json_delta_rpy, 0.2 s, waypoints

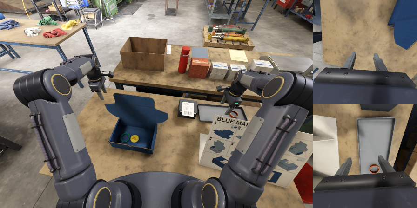R 522 -417 138, -1 0 -100, 100 -4 -1, 77. L 591 324 181, 0 0 -100, -100 1 0, 50. Base. Head 0 50. Camera 51 0 737, 64 0 -77, 0 -100 0

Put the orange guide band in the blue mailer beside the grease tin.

{"right": {"position": {"x": 19.7, "y": -64.0, "z": -13.0}, "rotation": {"roll": 0.1, "pitch": -0.5, "yaw": 1.5}}, "left": {"position": {"x": 0.1, "y": -0.3, "z": 0.0}}, "base": {"forward": 0.2, "left": -0.2, "turn_left": 0.0}}
